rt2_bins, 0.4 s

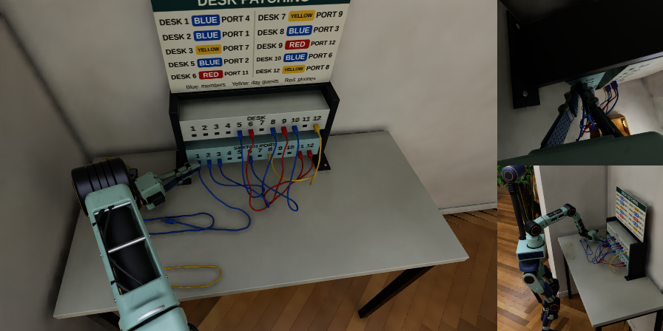R 627 97 80, 61 -79 1, 0 1 100, 11. Base. Camera 23 -75 820, 64 -1 -77, 1 -100 2

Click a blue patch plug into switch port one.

0 118 127 128 128 128 128 254 128 128 128
